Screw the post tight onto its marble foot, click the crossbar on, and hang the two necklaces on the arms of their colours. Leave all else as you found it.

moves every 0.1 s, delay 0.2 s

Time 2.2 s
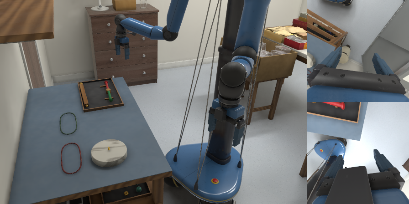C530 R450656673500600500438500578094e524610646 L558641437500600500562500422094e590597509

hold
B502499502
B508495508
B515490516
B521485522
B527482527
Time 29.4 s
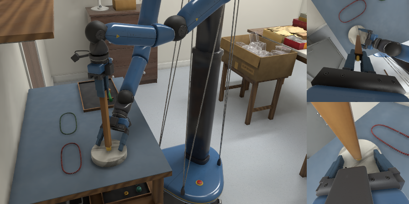C530 R451683474473561425406500534094e488598577 L451620474500600500533500594022e520569514

L499501499500554500500
L499501499500555500500
L499501499500556500500
L499501499500556500500
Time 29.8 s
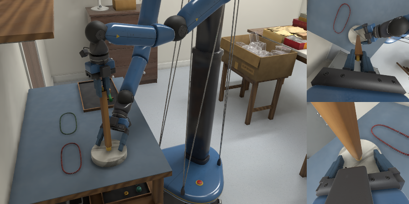C530 R451683474473561425406500534094e488598577 L451620474500600500579500561021e520569514

L500501499500556500500
L500501499500556500500
L500501499500556499500
L500501499500555499500
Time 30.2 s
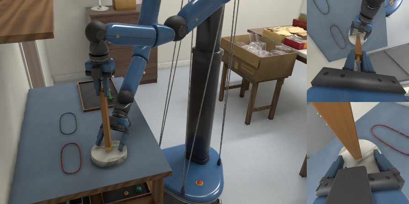C530 R451683474473561425406500534094e488598577 L451620474500600500595500470021e520569514

L500501499500555500500
L500501499500556500500
L501501499500556499500
L501501499500556500500
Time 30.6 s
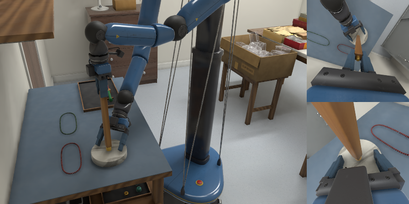C530 R451683474473561425406500534094e488598577 L451620474500600500540500408021e520568514

L501501499500556500500
L501501498500556500500
L501501498500555500500
L501501498500555500500
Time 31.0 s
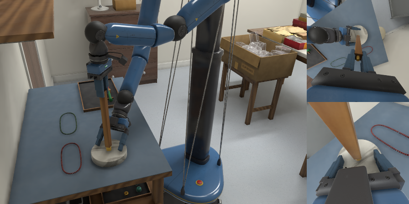C530 R451683474473560425406500534094e488598577 L451620475500600500456500410021e520568514

L500501498500556500500
L500501497500556500500
L500501497500555500500
L500501497500552500500
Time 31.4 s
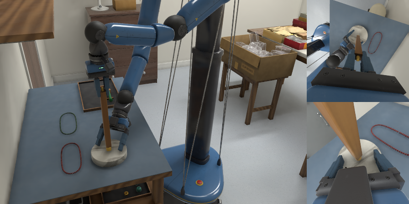C530 R451683474473561425406500534094e488598577 L451620475500600500403500474021e520568514

L500501497500532500500
hold
L500501497500501500500
hold
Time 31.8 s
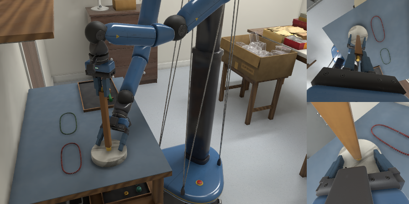C530 R451683474473561425406500534094e488598577 L451620475500600500406500533021e520568514

L499501497500500500521
hold
hold
hold
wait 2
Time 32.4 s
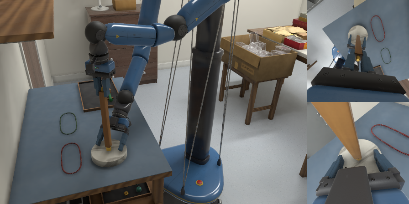C530 R451683474473561425406500534094e488598577 L451620474500600500406500534028e520568514

L500500500500496500500
L500500500500476500500
L499501500500455500500
L499501499500446500500
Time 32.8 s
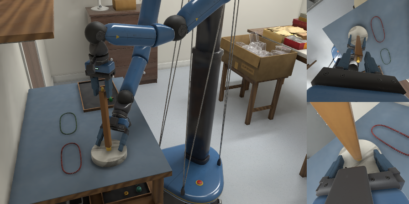C530 R451683474473561425406500534094e488598577 L451620474500600500405500532042e520568514

L499501499500445500500
L499500499500444500500
L499500499500444500500
L500501499500444500500
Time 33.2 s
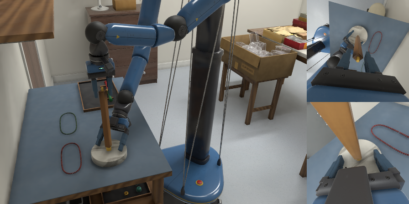C530 R451683474473561425406500534094e488598577 L451620474500600500405500467042e520569514

L500501500500444500500
L499500500501445500500
L499500499501445500500
L500501498500444500500
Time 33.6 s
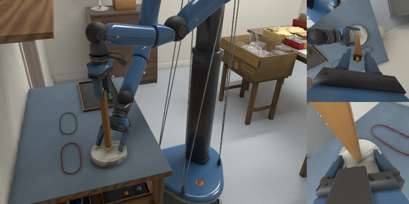C530 R451683474473561425406500534094e488598577 L451620474500600499474499404042e520569514

L500501499500444499500
L499501500500445500500
L499500499500444500500
L499500499501444500500
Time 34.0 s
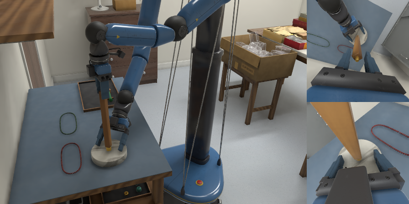C530 R451683474473561425406500534094e488598577 L451620474500600500555500417042e520569514

L499500499500444500500
L500501499500445500500
L500501499500445500500
L499501499500444500500
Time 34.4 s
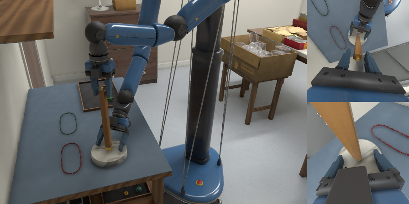C530 R451683474473561425406500534094e488598577 L451620474500600500599500488042e520568514

L499500500500444500500
L499500500500445500500
L499501499500449500460
L499501499500468500460
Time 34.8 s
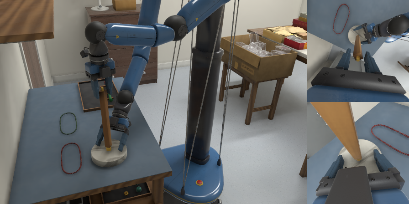C530 R451683474473561425406500534094e488598577 L451620474500600500574500567042e520568514

L499500499500489500460
hold
L500501499500500500462
L500501499
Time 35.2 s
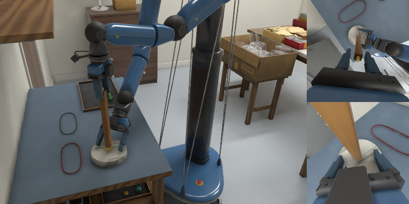C530 R451683474473561425406500534094e488598577 L451620474500600500533500594039e520568514

L499501498500504500500
L499501498500524500500
L500501499500545500500
L500501499500554500500
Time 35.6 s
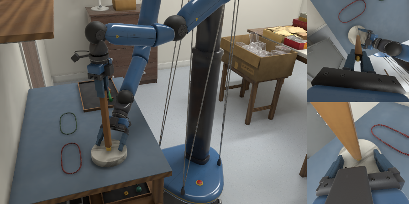C530 R451683474473561425406500534094e488598577 L451620474500600500536500593022e520568514

L499501499500555500500
L499501499500556500500
L500501499500556500500
L500501499500556500500
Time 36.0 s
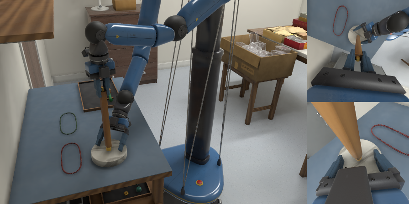C530 R451683474473561425406500534094e488598577 L451620474500600500590500543021e520568514

L500501498500556500500
L500501499500556500500
L500501499500556500500
L500501499500555500500
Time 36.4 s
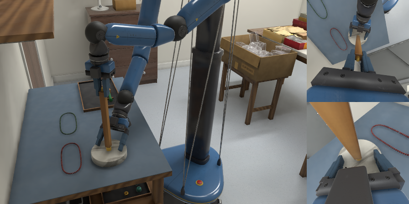C530 R451683474473561425406500534094e488598577 L451620474500600500592500460021e520569514

L500501498500555500500
L500501498500556500500
L500501499500556500500
L500501499500555500500
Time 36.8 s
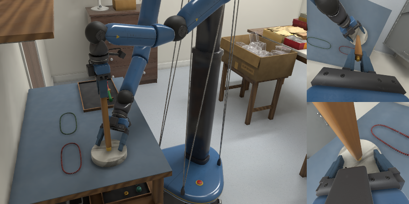C530 R451683474473561425406500534094e488598577 L451620474500600500540500408021e520569514

L500501498500555500500
L500501498500556500500
L500501498500556500500
L500501498500556500500
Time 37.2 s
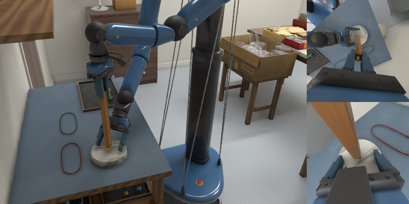C530 R451683474473561425406500534094e488598577 L451620474500600500448500415021e520568514

L500501498500556500500
L500501498500556500500
L500501498500551500500
L500501498500532500500
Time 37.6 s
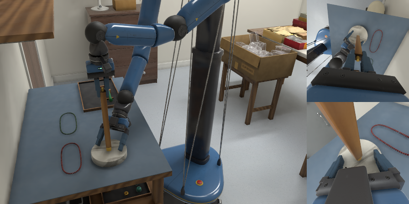C530 R451683474473561425406500534094e488598577 L451620474500600500401500485021e520568514

hold
hold
hold
L500501498500500500521
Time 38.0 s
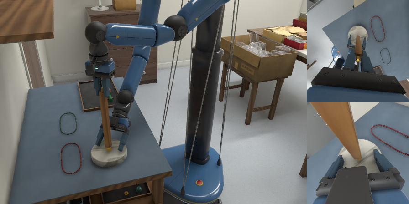C530 R451683474473561425406500534094e488598577 L451620474500600500406500534021e520568514

hold
hold
hold
hold
hold
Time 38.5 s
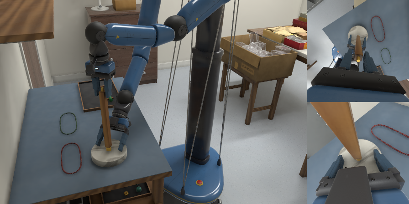C530 R451683474473561425406500534094e488598577 L451620474500600500406500534042e520568514

L499500500500487500500
L499500500500464500500
L499501499500449500500
L499501499500445500500
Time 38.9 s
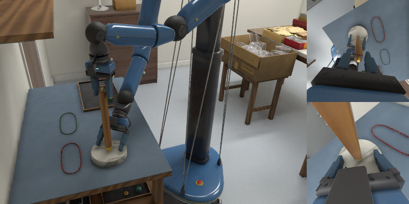C530 R451683474473561425406500534094e488598577 L451620474500600500403500526042e520569514

L499501499500445500500
L499500499500445500500
L499500499500444500500
L499501499500444500500
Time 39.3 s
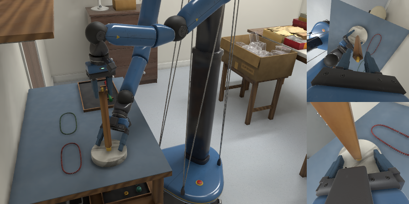C530 R451683474473561425406500534094e488598577 L451620474500600500415500448042e520569514

L500501499501444500500
L500500499501445500500
L499500499500444500500
L499501500500444500500
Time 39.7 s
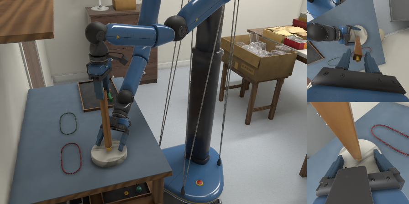C530 R451683474473561425406500534094e488598577 L451620474500600500484500401042e520569514

L499501500500445500500
L500501499501444500500
L499500499501444500500
L499500499500444500500
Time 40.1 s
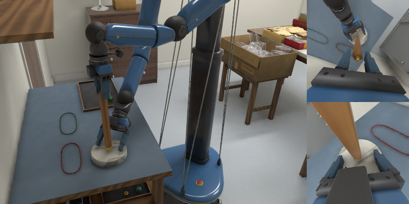C530 R451683474473561425406500534094e488598577 L451620474500600500564500423042e520569514

L499500499500444500500
L500501499500445500500
L500501499500445500500
L499501500500444500500
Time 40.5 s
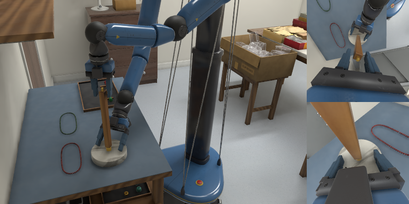C530 R451683474473561425406500534094e488598577 L451620474500600500600500498042e520569514

L499500499500444500500
L499500499500444500500
L500501499500457500460
L500501499500480500460
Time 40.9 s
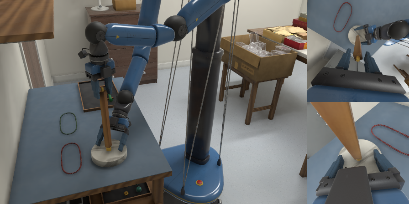C530 R451683474473561425406500534094e488598577 L451620474500600500567500574042e520569514

L499501499500495500460
L499500499500500500465
hold
hold
